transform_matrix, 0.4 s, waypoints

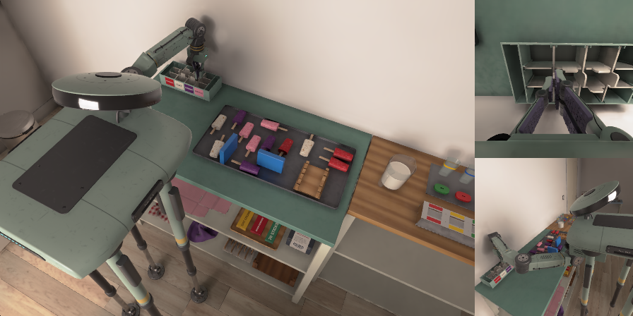R 807 178 89, 0 1 -100, -1 100 1, 2. Base. Camera -288 -557 1124, 55 26 -79, 45 -89 2
matrix: -1.000 -0.008 0.003 0.807 -0.008 1.000 0.005 0.178 -0.003 0.005 -1.000 0.089; gripper: 0.002
base: 0.000 0.000 0.000

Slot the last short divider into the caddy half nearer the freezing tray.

matrix: -1.000 -0.008 0.003 0.807 -0.008 1.000 0.005 0.178 -0.003 0.005 -1.000 0.088; gripper: 0.012
